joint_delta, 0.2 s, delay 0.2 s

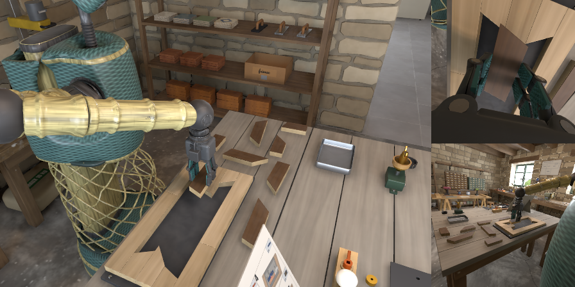R joints 146 56 35 127 -69 -69 -28, 573 -291 99, 1 2 -100, 99 -15 0, 49. Torso joints 534. Camera 841 -1050 800, -23 78 -58, 96 27 -1

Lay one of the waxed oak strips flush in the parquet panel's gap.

R527561456485466467446489
